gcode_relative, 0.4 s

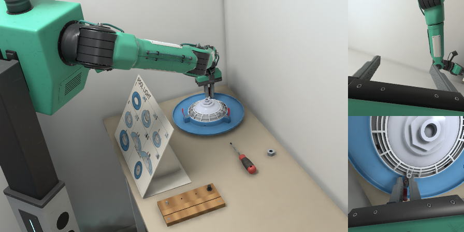R 714 -282 48, 0 0 -100, -72 70 0, 13. L 412 -59 407, 57 -78 27, 14 -23 -96, 110. Base. Camera -864 -1083 1202, 69 44 -58, 47 -88 -10

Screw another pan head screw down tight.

T1 G91 G1 X-0.2 Y0.2 Z-1.8 A-0.1 B-0.1 C0.6 S13.0
